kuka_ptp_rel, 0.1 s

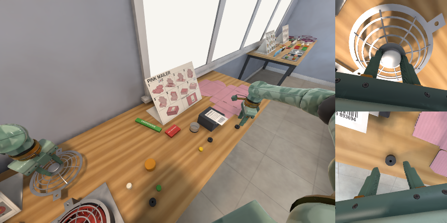R joints 85 68 -103 58 122 -79 -42, 457 -601 867, 0 0 -100, 79 -61 0, 50. L joints 97 54 -114 91 111 -78 -67, 496 344 885, 0 0 -100, 80 -59 0, 39. Torso joints 341. Base. Camera 143 -28 1384, 70 -25 -67, -34 -94 0

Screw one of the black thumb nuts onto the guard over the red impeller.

R: PTP_REL {A1 0.04, A2 0.07, A3 -0.01, A4 0.14, A5 -0.05, A6 0.00, A7 0.08}
L: PTP_REL {A1 1.93, A2 0.95, A3 0.36, A4 1.47, A5 1.21, A6 -1.95, A7 2.02}
L: GRIP(29.0)
